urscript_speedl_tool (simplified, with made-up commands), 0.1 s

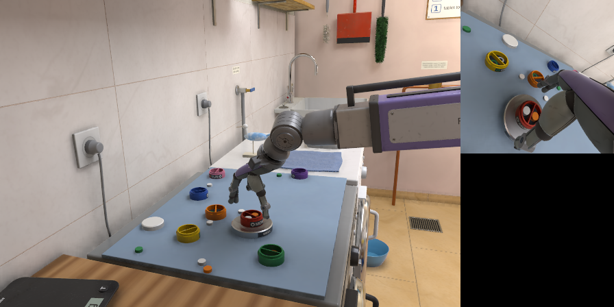R 29 380 830, 0 100 0, -66 0 75, 93, tips 16 -10 122, 24 103 119, 6 104 123, -9 31 78, -18 32 70. Base. Camera 1307, -1 28 96, 100 4 0

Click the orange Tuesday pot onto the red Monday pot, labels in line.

speedl(in_tool([-0.004, 0.031, -0.011, 0.00, -0.01, -0.17]), a=5)
rq_move(13)
set_thumb([0.002, 0.032, 0.000])
set_index([-0.006, -0.028, 0.010])
set_middle([-0.004, -0.029, -0.002])
set_ring([0.000, 0.000, 0.000])
set_little([0.000, 0.000, 0.000])
set_base([0.000, 0.000, 0.00])
